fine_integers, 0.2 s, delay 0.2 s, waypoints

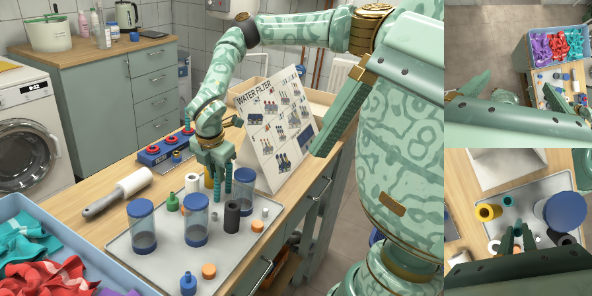R 378 -331 94, -19 -10 -98, -45 89 -1, 18. L 466 177 442, 41 -7 -91, 13 -98 13, 110. Base. Camera 670 315 598, -37 -78 -51, -91 41 3
37785,-33113,9358,6698,-28494,856,1788,46645,17653,44238,29606,2299,6336,11000,0,0,0

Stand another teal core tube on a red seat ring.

37876,-35348,16358,6638,-28519,827,1203,46641,17717,44248,29664,2240,6174,11000,19,-28,6
